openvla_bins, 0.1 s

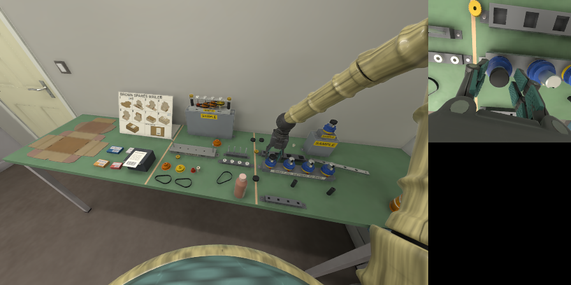R 342 76 827, 0 76 65, 93 24 -29, 54. Base. Camera 1575, 0 -76 -65

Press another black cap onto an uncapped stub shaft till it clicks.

128 128 128 128 128 128 121 128 128 128
